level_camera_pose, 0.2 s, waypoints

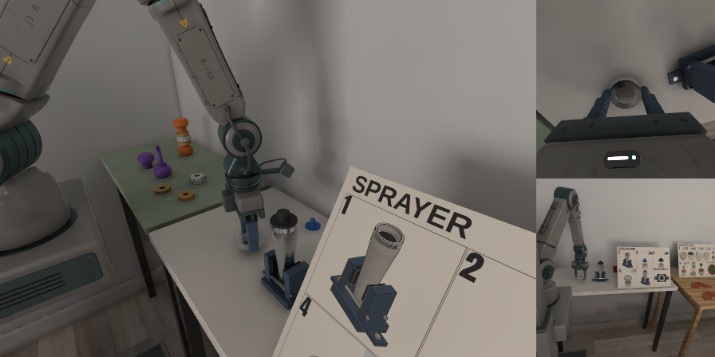R -64 385 547, -1 100 0, 29 0 -96, 55. Base. Camera 411, -3 42 91, 100 6 0
R484596387499600500529500404055 B500500500

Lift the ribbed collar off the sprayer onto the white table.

R484599387500600501521501402040
